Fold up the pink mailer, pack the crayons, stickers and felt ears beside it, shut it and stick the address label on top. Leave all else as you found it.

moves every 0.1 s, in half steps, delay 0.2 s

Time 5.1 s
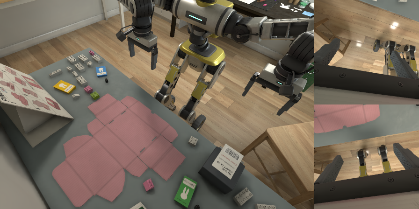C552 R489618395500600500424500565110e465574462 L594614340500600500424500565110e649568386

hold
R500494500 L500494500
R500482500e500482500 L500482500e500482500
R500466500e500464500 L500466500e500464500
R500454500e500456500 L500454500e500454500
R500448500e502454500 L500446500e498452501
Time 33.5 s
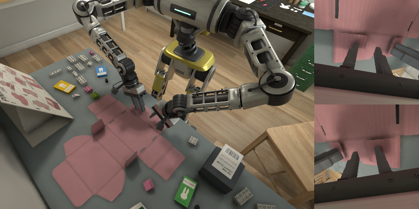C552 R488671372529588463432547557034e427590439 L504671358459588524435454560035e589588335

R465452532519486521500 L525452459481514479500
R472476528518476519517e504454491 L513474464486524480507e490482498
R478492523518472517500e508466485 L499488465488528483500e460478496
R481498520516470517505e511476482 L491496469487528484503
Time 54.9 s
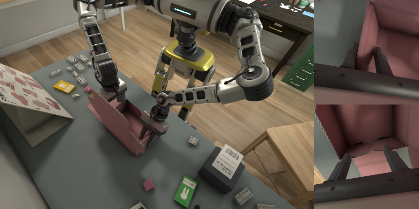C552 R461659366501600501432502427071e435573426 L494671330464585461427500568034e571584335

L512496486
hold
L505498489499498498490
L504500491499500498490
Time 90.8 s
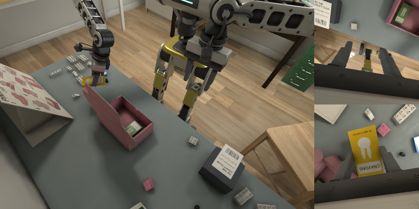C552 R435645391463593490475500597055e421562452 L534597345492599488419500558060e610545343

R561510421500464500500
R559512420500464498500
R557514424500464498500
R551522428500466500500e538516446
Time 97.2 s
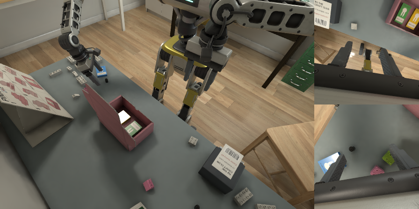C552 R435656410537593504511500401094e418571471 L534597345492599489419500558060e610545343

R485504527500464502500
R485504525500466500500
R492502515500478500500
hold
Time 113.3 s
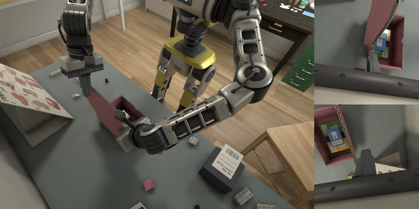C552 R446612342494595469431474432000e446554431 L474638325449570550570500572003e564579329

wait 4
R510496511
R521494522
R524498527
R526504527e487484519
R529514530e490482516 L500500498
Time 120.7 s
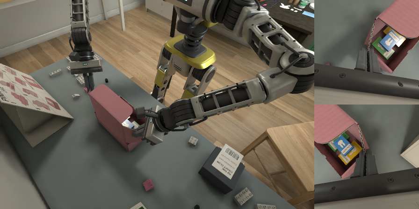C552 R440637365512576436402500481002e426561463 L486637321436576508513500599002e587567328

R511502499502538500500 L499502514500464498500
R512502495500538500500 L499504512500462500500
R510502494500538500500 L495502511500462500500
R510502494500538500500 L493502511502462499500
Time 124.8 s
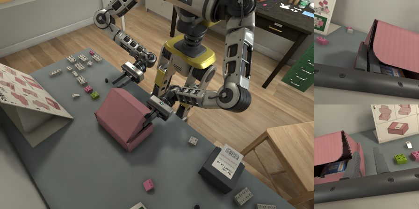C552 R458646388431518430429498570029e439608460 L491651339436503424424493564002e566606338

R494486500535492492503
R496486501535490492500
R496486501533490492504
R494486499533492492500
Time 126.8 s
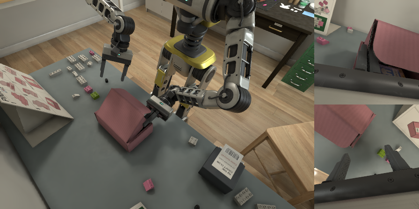C552 R458632383473591470407467485075e428567455 L491651339436503424424493564002e566606338

R518496480519470497506
R518500480519470497500
R519502474519470497500
R525506467515470498500
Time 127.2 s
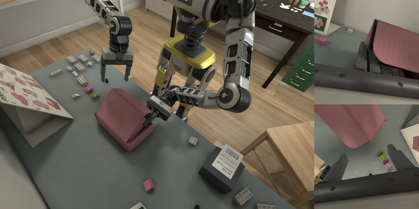C552 R462630379481596478412474460086e431565449 L491651339436503424424493564002e566606338

R530514462513468499504
R533520459513466499500
R527518466508474500500
R513510483502488500500
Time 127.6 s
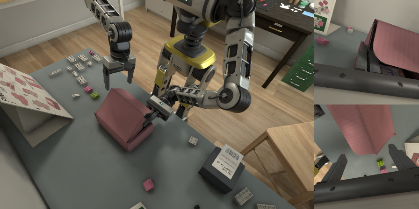C552 R467632372487598486424482438090e437566440 L491651339436503424424493564002e566606338

hold
hold
hold
R499522498e503504497
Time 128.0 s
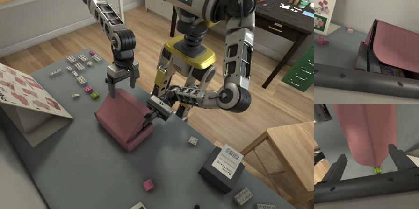C552 R471634367489599489432484428090e441568435 L491651339436503424424493564002e566606338

R499544496500500500497
R501546496
R502532500 L500502500500500500520
R501518502
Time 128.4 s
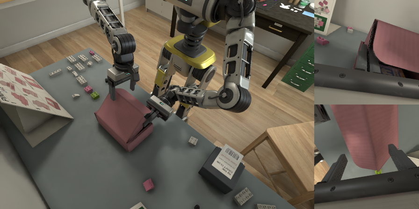C552 R470639367489599489432484428087e441569434 L491651339436503424424493564002e566606338

L500500500
hold
L505498503
L535496523e537514507
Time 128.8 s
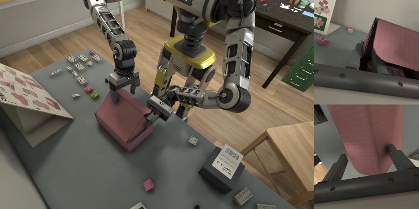C552 R471643367489599488432484428087e442572434 L491651339436503424424494564022e566606339

L567494538500500498500e573522512
L575486505501502496500
L564478458501502490500
L542472439501506480500
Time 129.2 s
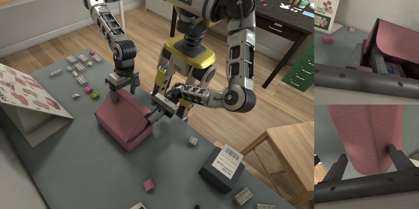C552 R471643367489599488432483428088e442572434 L499650344436504424423494564022e574608340

L525470442504508468500
L514468444505508464500
L512466443505510464503
L512466443505510464500
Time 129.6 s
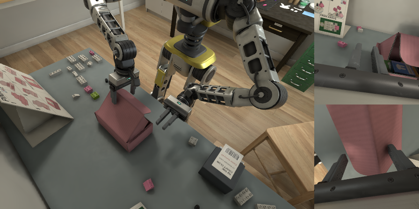C552 R471644367489599488432484428087e442572434 L509645333434515426426504567022e590595335

L511468449504508466500
L505480470503506480500
L502492490
hold
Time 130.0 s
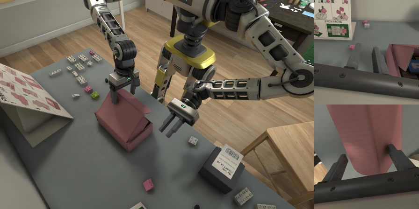C552 R471644367489599488432484428087e442572434 L512637321436536432434521572025e603579335

hold
hold
hold
R494502492500500498470
R487502486500500500500
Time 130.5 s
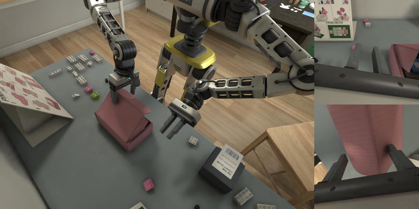C552 R471644367489599488432484428087e442572434 L512636320436537433436522573025e605578335

R490506489494500507500
R494506492486500513496
R495504495484500515500
R495504497484500515496
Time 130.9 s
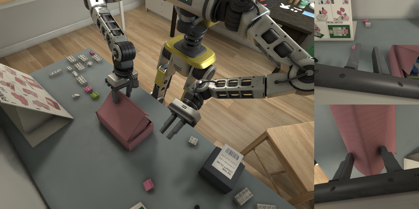C552 R469644365485598485433479429054e442572434 L512636320436537433436522573025e605578335

R495504495483500516500
R495504495483500516495
R495504495484500515500
R497506497483500516495
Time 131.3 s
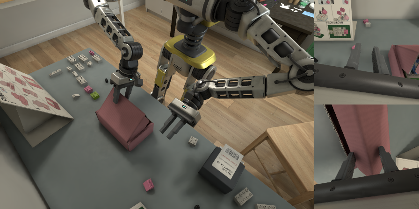C552 R468645364474593473436462433046e441571434 L512636320436537433436522573025e605578335

R500518502481500518500e505508495
R506530508479500519500e511518490
R508534510478500521500e513526489
R506532508481500520503e516528487
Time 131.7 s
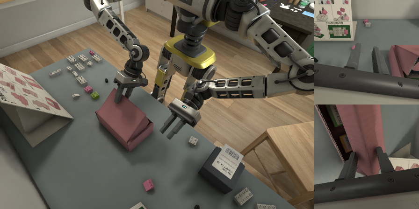C552 R468647364463584460442445439041e442572434 L512636320436537433436522573025e605578335

R505522505489500512500
hold
hold
hold
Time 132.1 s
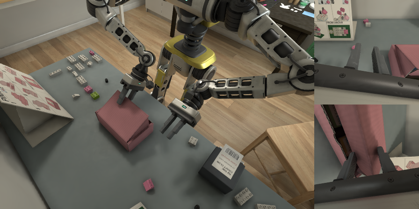C552 R469652365453573451450432447045e445577431 L512636320436537433436522573025e605578335

R503504503508500492506
R507504506516500485500
R506504508518500484500
R508506508519500482506
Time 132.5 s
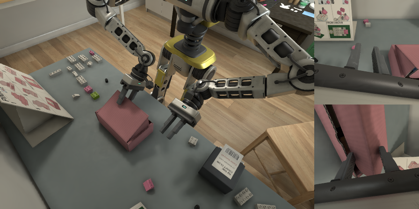C552 R470652366456577454447436444052e444577432 L512636320436537433436522573025e605578335

R511512513522500479500
R516516518527500476517
R518518519527500474500
R515516516527500474508
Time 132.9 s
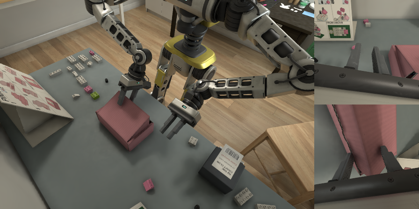C552 R472654368468589466439454436072e443576433 L512636320436537433436522573025e605578335

R510516511527500474500
R504512507527500474500
R503512505529500474500
R501510502527500476500e513512489
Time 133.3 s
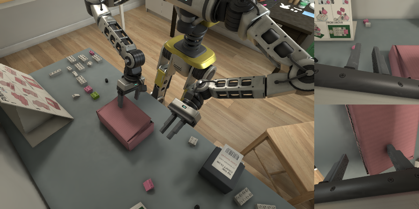C552 R474656371486598485433480429084e442578434 L512636320436537433436522573025e605578335

R502506500516500485500
hold
R500510500
R500516500
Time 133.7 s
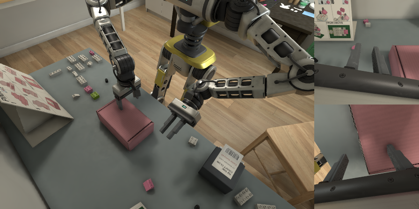C552 R475657371500600500431500427084e444580433 L512636320436537433436522573025e605578335

R500514502
hold
hold
R500482500
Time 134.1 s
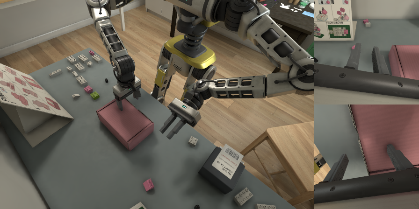C552 R475659371499600499431499427084e444580433 L512636320436537433436522573025e605578335

R500456502502500499500
R496434509
R493430519
R494454515
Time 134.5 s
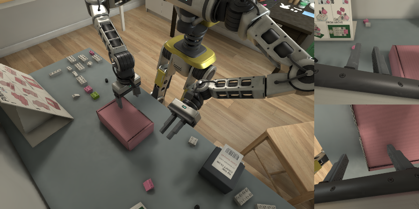C552 R475652372500600500431500427084e443578433 L512636320436537433436522573025e605578335

hold
hold
hold
R490484516498516500500e486482515 L492506516489510495500
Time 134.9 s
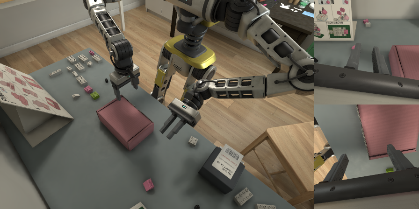C552 R474645374500600500431500427084e440573436 L512636320436537433436522573025e605578335

R479470534496530499500 L484510531479518493500e477512492
R473464541496536501500 L482510537475522494500e475512492
R473466541498536500500 L480510536475524494500
R474464539498536500500 L483514535477522492500
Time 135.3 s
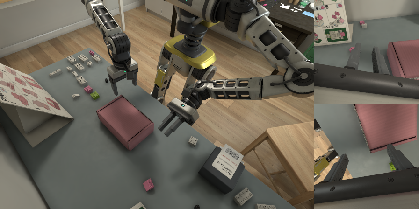C552 R471640379500600498421499438084e437570440 L510638324431533435443532576025e603579334

R476464539498534500500 L482512537477522492500
R475466541498534500500 L482512539477522492500
R475466541498536500500 L482512537477522492500
R474464539496536501500 L483512535475522494500e491520502
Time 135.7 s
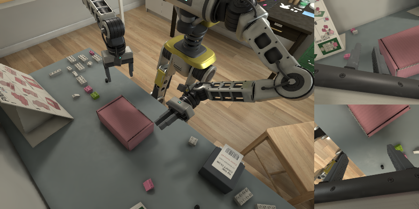C552 R465632387499600496408498462084e431565450 L506640332422526442459549577025e598583333

R474464539496534501500 L483512535475522494500
R476466539498534500500 L482512537477524492500
R476466539498536500500 L482512537477524492500
R474466539498536500500 L483512535477522492500
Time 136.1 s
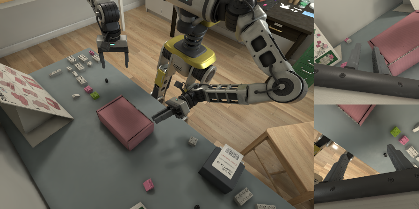C552 R460624396498600493401497488084e426561461 L502643340415520452475564572025e595587333

R473464541498534500500 L483510533479520493500e495516505
R473464541498534501500 L491506520486512497500e503514505
R476464539496536501500 L498502508
R476466539496536499500
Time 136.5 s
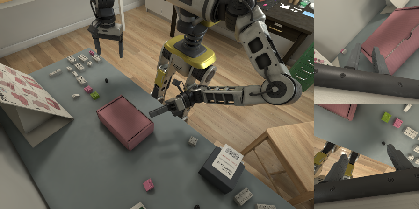C552 R454617405496600492401497515084e424558472 L499645348409518463489576564025e593589334

R474466539498534500500e502480550 L500500500500500500500
R475466541498534500500
R475464541498536500500
R476464539498536500500
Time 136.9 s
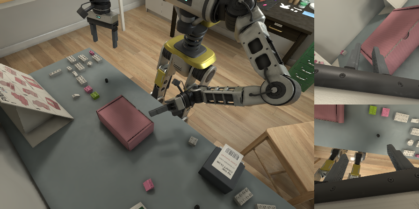C552 R448609414493599491409498541084e424555484 L499645348409518463490577563025e593590334

R474466539498534501500
R474466539496534501500
R476468537496532499500
R486480523498520500500
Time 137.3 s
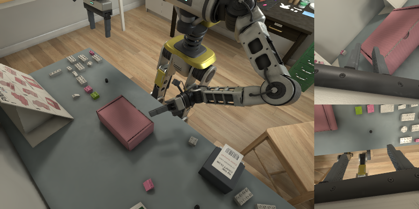C552 R443601423491599490423499564084e425553495 L499645348409518463490577563025e593590334

hold
hold
hold
B500500501
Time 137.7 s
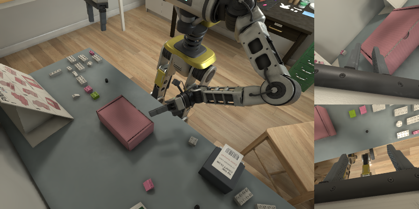C552 R440598427490599490432500573084e427553501 L499645348409518463490577563025e593590334

B500500505
B500500514
B500500525
B500500535
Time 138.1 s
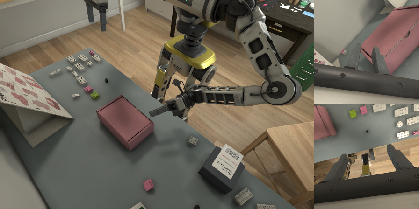C552 R441598426490599490431500572084e426552500 L500645347409518462489577563025e594590334

R500498498 L500500498 B500500544
B500500552
R500500498 B500500559
L502500500 B500500566
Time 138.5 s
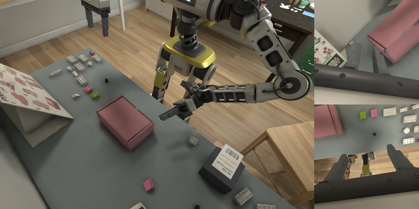C552 R444598414491599489423500564084e422552488 L512645343414518452482577561025e605590340

B500500571
B500500575
B500500578
B500500579
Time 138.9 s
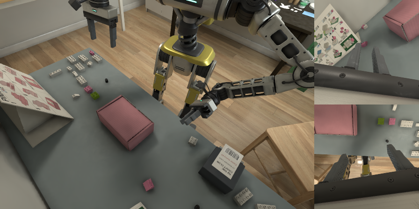C552 R454598394494599487411500546084e417552463 L535645338426518435470577556025e626590354

B500500579
B500500577
B500500575
B500500571
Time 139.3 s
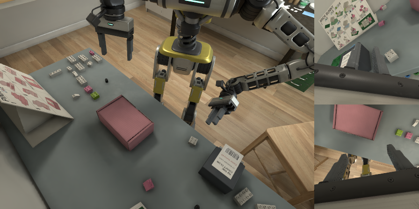C552 R471598373497599486403500524084e418552432 L563645340444518419457577547025e647590376

B500500566
B500500559
B500500551
B500500543
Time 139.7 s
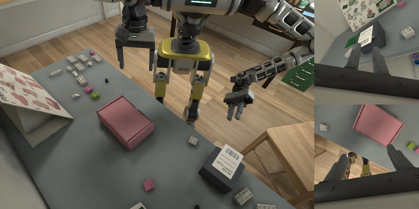C552 R489598360500599486400500503084e425552405 L586645346462518409448577537025e661590400

B500500534
B500500525
R498500501 L498500500 B500500514
hold
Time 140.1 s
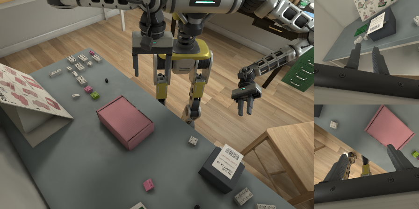C552 R500598353501599486400500490084e433552389 L598645352473518405444577530025e667590417

L499500498
hold
hold
hold
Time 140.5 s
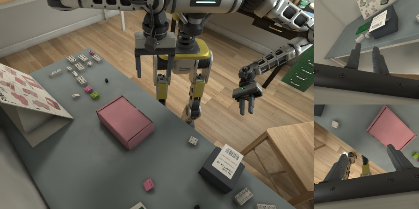C552 R502598353502599486401500489084e434552387 L599645352475518405443577529025e668590420

L494504484497510489500
L487510470493518480500
L485512463491520477500
L487512464492522475500
L487512464494522476500
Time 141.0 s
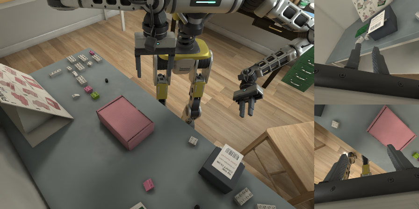C552 R502598353502599486401500489084e434552387 L598646349470517406451582531025e667590418

L486512466494522476500
L484510465491522477500
L487512464491522477500e487492470
L487512464491520477500e486490467
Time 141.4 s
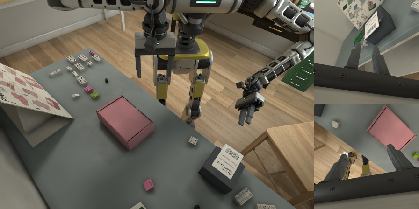C552 R502598353502599486401500489084e434552387 L595649341458518411473591532025e665589413

L486512466494520476500
L484512465494522476500e487498478
L485510463492522475500e486506482
L487512464491520477500
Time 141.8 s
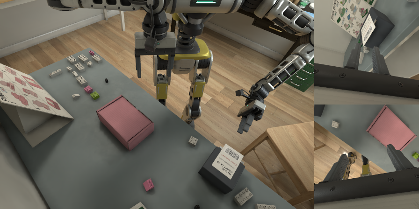C552 R502598353502599486401500489084e434553387 L592652333447521418494596529025e662588406

L487512468493520478500
L493506480
L498500493499504496500
hold
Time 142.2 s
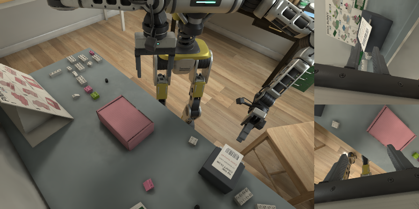C552 R502598353502599486401500489084e434552387 L588654325439527426516596522025e658588401

L502500500
hold
L499502498500498500497
L484506483
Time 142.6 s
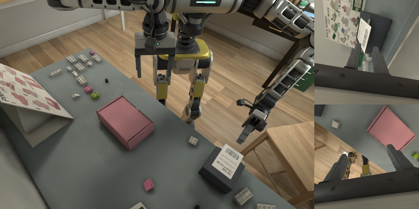C552 R502598353502599486401500489084e434552387 L588654324438528427518596521025e658587400

L471512468500500500500
L471512468
L478510474
L483508479
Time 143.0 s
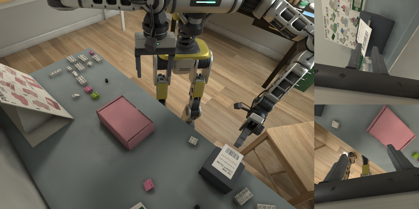C552 R502598353502599486401500489084e434552387 L584656320438528426518596521022e655589397

L484508482
L489504487
hold
L500500500
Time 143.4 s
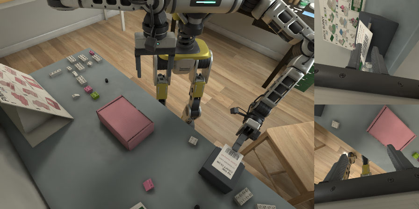C552 R502598353502599486401500489084e434552387 L580658315438528426518596521022e650592393

L500500500500500500478
hold
hold
hold
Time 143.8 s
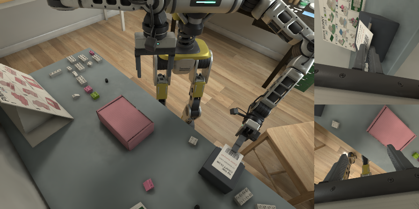C552 R502598353502599486401500489084e434552387 L580658315438528426518596521008e649592393

hold
hold
hold
hold
hold
